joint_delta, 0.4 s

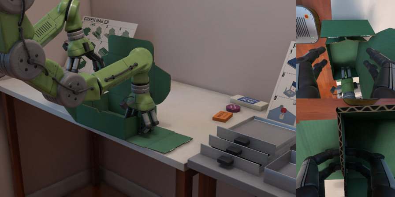R joints -3 6 32 62 137 123 48, 536 -173 783, 1 0 -100, -5 100 0, 0, tips 18 -9 128, 18 6 128, -18 7 129, -18 -8 129. L joints -13 -6 51 79 125 151 -44, 505 66 936, 15 -16 -98, 99 3 15, 96, tips 19 57 147, 18 -56 146, -18 -55 147, -18 56 147. Torso joints 711. Base. Camera -405 -1137 1373, 67 66 -33, 70 -71 -1

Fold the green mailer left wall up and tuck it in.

R500504486494510483512501t500518488i500474479m500473479r500527479 L537464571443561485184501t500500500i500499500m500500500r500500500 B500500500
